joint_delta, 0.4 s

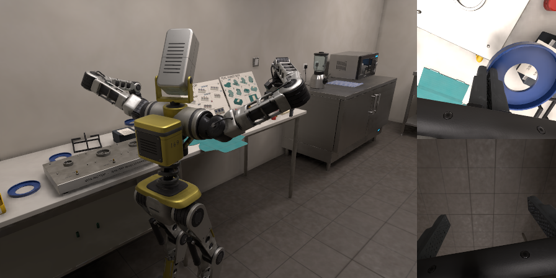R joints 149 57 -127 101 -59 99 -143, 389 -307 321, 0 0 -100, 0 100 0, 110. L joints 35 123 -49 113 112 -72 -3, 252 513 167, 0 0 -100, -1 100 0, 3. Torso joints 433. Base. Camera -803 -807 702, 74 56 -37, 59 -80 -3

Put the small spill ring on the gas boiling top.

R500501500501500499500500 L501501498500500500499497 B500500641
